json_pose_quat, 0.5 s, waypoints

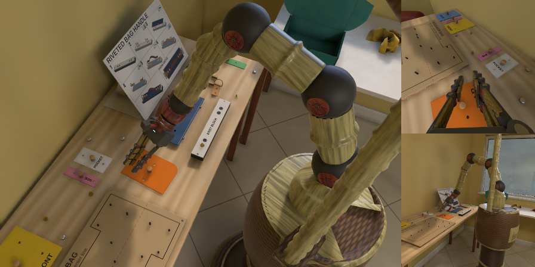R 543 282 76, 8 70 -71, 99 -12 0, 24. Base. Camera -32 624 1172, 38 -45 -81, -69 -72 7
{"arm": {"position": [0.543, 0.282, 0.076], "rotation": [0.254, -0.691, -0.614, -0.285], "gripper": 0.024}, "base": [0.000, 0.000, 0.000]}

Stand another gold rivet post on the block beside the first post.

{"arm": {"position": [0.593, 0.443, 0.059], "rotation": [0.333, -0.503, -0.767, -0.219]}}
